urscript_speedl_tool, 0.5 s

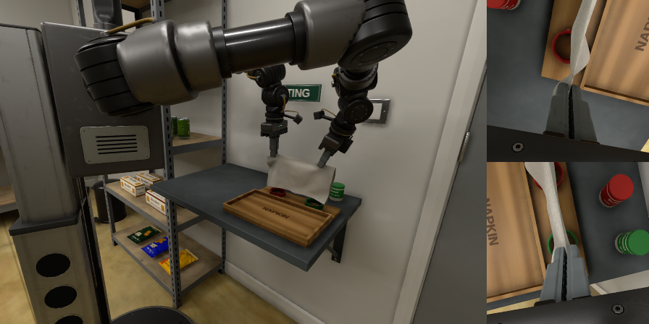R 261 198 712, -17 89 43, 62 -24 75, 2. L 120 197 830, 5 100 6, -64 8 -77, 2. Base. Camera 377, 1 27 96, 100 -3 0

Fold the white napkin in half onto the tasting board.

speedl(in_tool([-0.001, 0.010, 0.001, 0.00, 0.00, 0.00]), a=5) # right
rq_move(254) # right
speedl(in_tool([0.000, -0.011, 0.000, 0.00, 0.00, 0.00]), a=5) # left
rq_move(248) # left
set_base([0.000, 0.000, 0.000])
